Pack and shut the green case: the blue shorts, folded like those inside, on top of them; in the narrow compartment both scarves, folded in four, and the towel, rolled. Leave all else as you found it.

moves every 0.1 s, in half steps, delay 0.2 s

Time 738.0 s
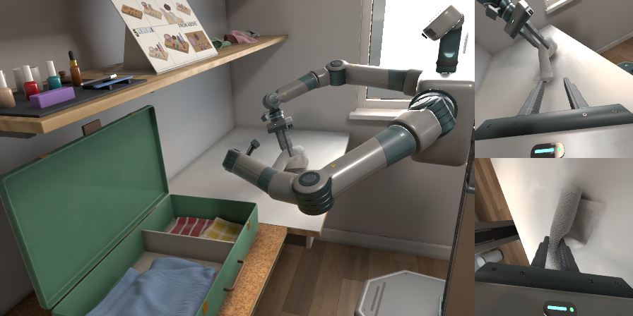C522 R548663639525592470442540571025e611577679 L517655586544550574577521440050e542620470

hold
hold
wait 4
R504496499497502500500 L504496502500502503500
R506496495496506498500 L504494502502504506503
R508498491492510497500 L507494502505506509500
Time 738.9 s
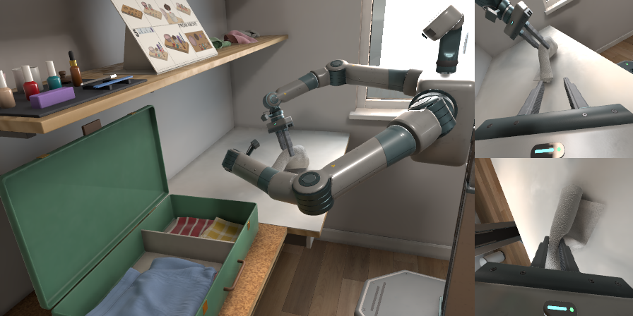C522 R548663638525592469443540571025e612577679 L517654586544550575576523439050e542620470

R510498487490514495500 L507492502506508510504
R511498482488518495500 L508492503509508513500
R513498481486520493500 L508490503509510516503
R513498478485522492500 L511490504510512518500
R511498480485522492500 L511490504510512518500
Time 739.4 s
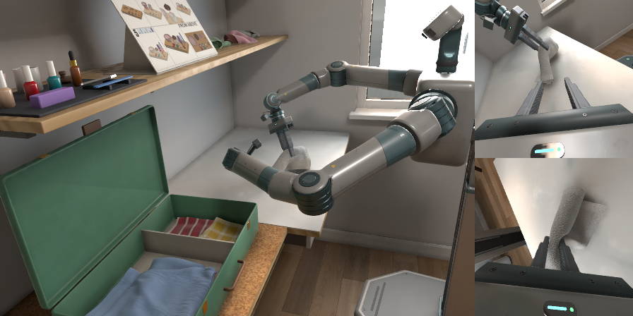C522 R549662636525589462450546573025e613579681 L518654587545550574572530437058e542620470

R510496478482524492500 L511492504511512519500
R509496477484524493500 L512492505511512519504
R509498477482524492500e515518514 L512494505511512519500
R509498477484522493500e512520514 L512494505510512518503
R509498477484522493500e513522515 L512496505510512518500
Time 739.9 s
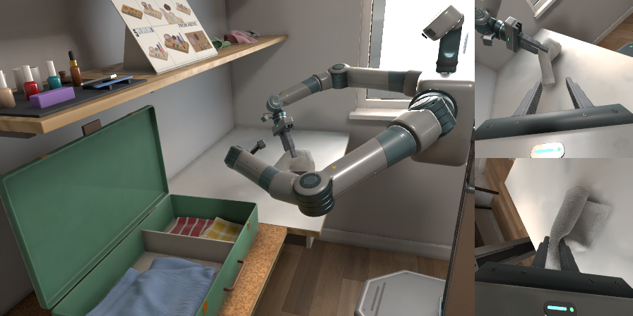C522 R551662632523583449464556575025e616583685 L519652587544550574562543434061e543621470

R508496475482522494500e518522518 L512496505510510521503
R509498477480522496500e521530521 L514498507510510521500
R506498476480522496500e523528520 L514498507510508523500
R506498476480522496500 L515496508510508523500
R505496475480522496500 L515496508510508523505
